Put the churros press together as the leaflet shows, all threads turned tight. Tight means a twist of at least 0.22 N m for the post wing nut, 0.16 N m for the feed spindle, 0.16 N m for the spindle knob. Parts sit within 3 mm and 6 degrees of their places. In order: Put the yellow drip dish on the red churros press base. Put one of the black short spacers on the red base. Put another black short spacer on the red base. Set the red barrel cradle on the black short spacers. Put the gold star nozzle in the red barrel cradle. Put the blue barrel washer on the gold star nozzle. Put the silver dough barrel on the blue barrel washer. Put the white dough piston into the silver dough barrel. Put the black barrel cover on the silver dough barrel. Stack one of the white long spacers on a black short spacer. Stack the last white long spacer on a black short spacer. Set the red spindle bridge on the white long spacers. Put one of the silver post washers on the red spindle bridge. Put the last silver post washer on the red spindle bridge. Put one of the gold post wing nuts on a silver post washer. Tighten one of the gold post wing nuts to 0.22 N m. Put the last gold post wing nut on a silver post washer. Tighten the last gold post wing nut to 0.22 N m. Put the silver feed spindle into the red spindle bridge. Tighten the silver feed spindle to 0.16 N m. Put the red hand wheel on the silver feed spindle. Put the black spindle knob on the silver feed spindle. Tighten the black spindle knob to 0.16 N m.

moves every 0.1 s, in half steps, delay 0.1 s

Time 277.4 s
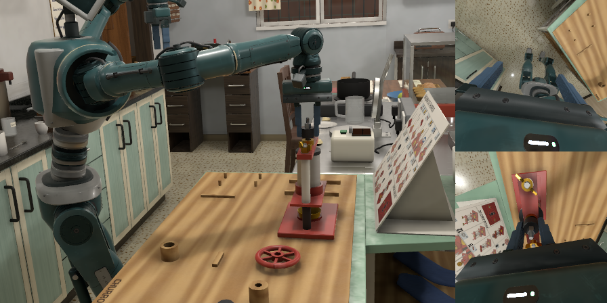C516 R543582569500600500404500529029e474536538 L445541704500600501535501406110e394499756

R500500500501608498500
R501500498501606498500
R501500498500608500500
R501500498501610498500
R501500498501608498500e498492499
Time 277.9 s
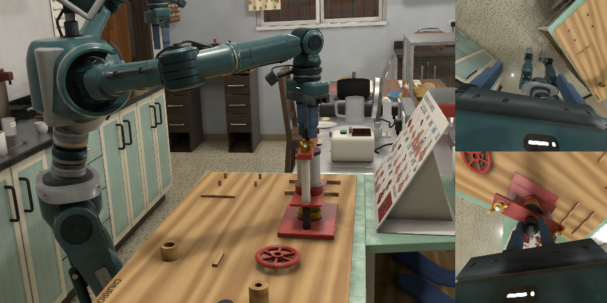C516 R543582569500600500475500597029e474536538 L445541704500600501535501406110e394499756

R501500498500608500500
R501500498500608500500
R501500498501608498500
R501500498501610498500
R501500498500608500500
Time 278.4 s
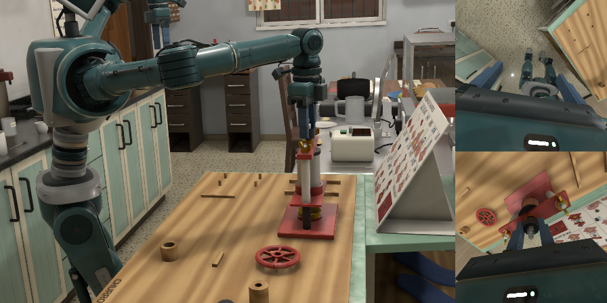C516 R543582569500600500569500573029e474535538 L445541704500600501535501406110e394499756

R501500498501610498500e498494499
R501500498501610498500
R501500498500608500500
R501500498500608500500
R501500498501608498500
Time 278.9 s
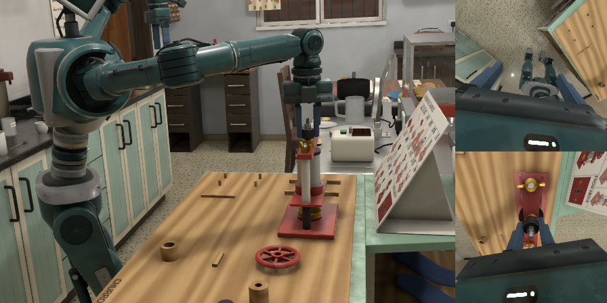C516 R543583569500600500598500480029e474534539 L445541704500600501535501406110e394499756

R501500498501610498500
R501500498500584500500e496496498
R501500498500540500500
hold
hold
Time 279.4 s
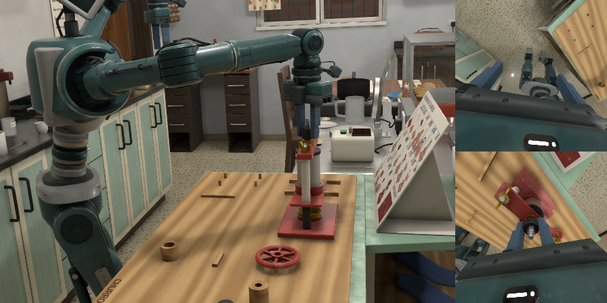C516 R543583569500600500570500428029e474534539 L445541704500600501535501406110e394499756

hold
R501500498501498498512
hold
hold
hold
R499500502500476500500
